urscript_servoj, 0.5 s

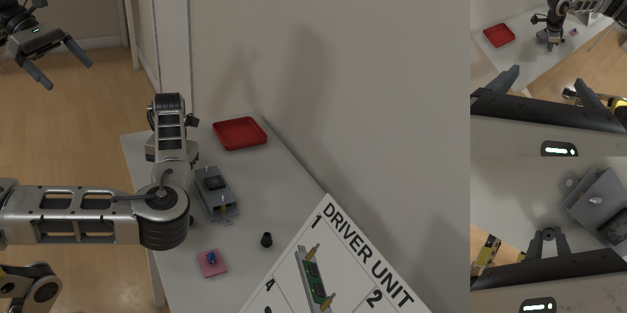R joints 83 44 -80 99 -94 96 25, 458 -194 823, 0 0 -100, 50 -87 0, 24. L joints 73 43 -33 125 -82 84 6, 371 65 1048, 27 -73 -63, -95 -31 -5, 110. Torso joints 275. Camera 35 -808 1450, 57 56 -59, 71 -70 2
servoj([1.4438, 0.7722, -1.3897, 1.7345, -1.6411, 1.6770, 0.4317]) # right
rq_move(199) # right
servoj([1.2732, 0.7518, -0.5809, 2.1831, -1.4363, 1.4577, 0.0993]) # left
rq_move(0) # left
set_torso([0.275])

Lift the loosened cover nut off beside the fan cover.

servoj([1.4276, 0.7724, -1.3974, 1.7363, -1.6590, 1.6612, 0.4945]) # right
rq_move(255) # right
